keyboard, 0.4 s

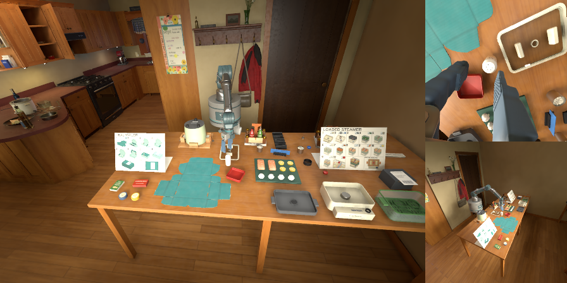R 72 798 1127, 0 100 0, 74 0 67, 53. Base. Camera 1730, -4 55 84, 100 7 0

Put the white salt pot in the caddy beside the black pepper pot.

> a1 f29
